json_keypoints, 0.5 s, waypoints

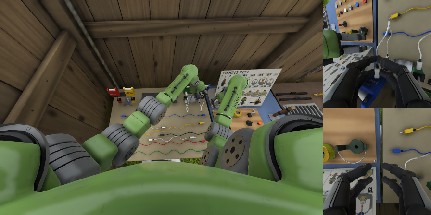R 455 -428 103, 1 0 -100, 0 100 0, 22, tips 18 -19 146, 18 19 147, -18 19 146, -18 -19 146. L 504 -303 164, -6 -54 -84, 3 84 -54, 0, tips 18 3 146, 18 -5 147, -18 -11 146, -18 11 145. Base. Camera 93 -5 817, 45 -1 -89, -4 -100 0
{"right": {"points": [454.1, -427.9, 223.1, 454.9, -448.5, 103.0, 455.0, -406.6, 103.1], "thumb": [18.5, -19.1, 146.3], "index": [18.4, 18.8, 146.9], "middle": [-18.4, 19.3, 146.5], "ring": [-18.4, -19.2, 146.4]}, "left": {"points": [511.4, -238.5, 264.3, 504.4, -294.9, 158.1, 503.8, -311.7, 168.9], "thumb": [18.5, 2.9, 146.2], "index": [18.4, -5.4, 146.5], "middle": [-18.4, -10.5, 145.5], "ring": [-18.4, 11.0, 145.3]}, "base": [0.0, 0.0, 0.000]}

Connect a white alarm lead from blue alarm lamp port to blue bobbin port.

{"right": {"points": [454.8, -427.9, 222.3, 455.4, -448.5, 102.2, 455.5, -406.5, 102.4], "index": [18.4, 18.9, 146.8], "middle": [-18.4, 18.6, 146.5], "ring": [-18.4, -19.5, 146.6]}, "left": {"points": [520.0, -237.7, 266.8, 513.7, -294.3, 160.7, 513.2, -311.2, 171.7], "thumb": [18.5, -35.3, 114.2], "index": [18.4, 45.7, 95.5], "middle": [-18.4, 39.3, 100.5], "ring": [-18.4, -38.1, 101.4]}, "base": [0.1, 0.0, 0.000]}
